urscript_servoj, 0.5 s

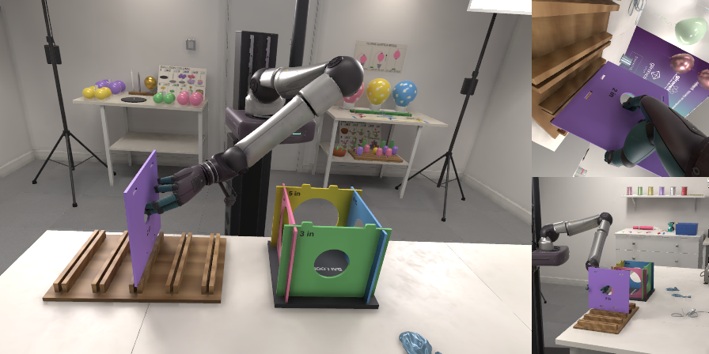R joints -14 78 -49 117 47 -39 -46, 387 -393 910, -31 -91 -26, 95 -32 -2, 71, tips 15 3 124, 22 93 125, 7 85 124, -10 41 58, -21 38 54. Torso joints 728. Base. Camera 1115 -378 1283, -86 33 -40, 32 94 8
servoj([-0.2439, 1.3629, -0.8506, 2.0344, 0.8252, -0.6887, -0.7977])
rq_move(67)
set_thumb([0.015, 0.003, 0.124])
set_index([0.022, 0.093, 0.125])
set_middle([0.007, 0.085, 0.124])
set_ring([-0.010, 0.041, 0.058])
set_little([-0.021, 0.038, 0.054])
set_torso([0.728])
set_base([0.000, 0.000, 0.0000])

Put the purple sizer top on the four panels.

servoj([-0.2519, 1.3111, -0.8752, 2.0659, 0.7787, -0.6891, -0.7905])
rq_move(107)
set_thumb([0.017, 0.043, 0.118])
set_index([0.022, 0.070, 0.125])
set_middle([0.005, 0.074, 0.123])
set_little([-0.020, 0.038, 0.055])
